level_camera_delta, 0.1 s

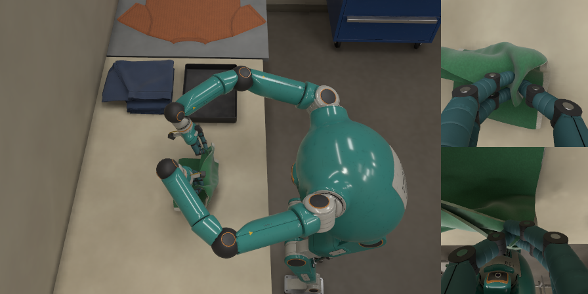R -68 1499 1063, 37 93 1, -3 1 100, 0, tips 0 -7 144, 12 -4 143, -12 8 146. L -81 1526 918, 38 89 26, 4 27 -96, 2, tips 0 12 147, 12 -7 147, -12 -8 147. Base. Camera 1651, 0 81 58, 100 0 0

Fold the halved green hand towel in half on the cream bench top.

R520497500500500496500t500511495i500496498m500490495 L513496500499501496498t500481491i500513494m500513494
